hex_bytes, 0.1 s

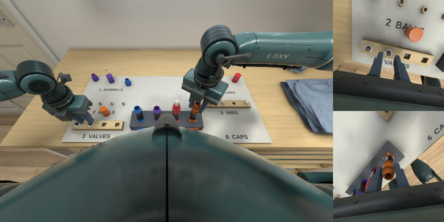R 102 355 247, 0 100 0, 82 0 -58, 28. L -298 415 226, 0 100 1, 100 0 0, 26. Base. Head 0 57. Camera 481, 0 84 54, 100 0 0

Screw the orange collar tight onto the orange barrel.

7F97FD8028007FEA86FF6800800800800800800C3C800800800800800
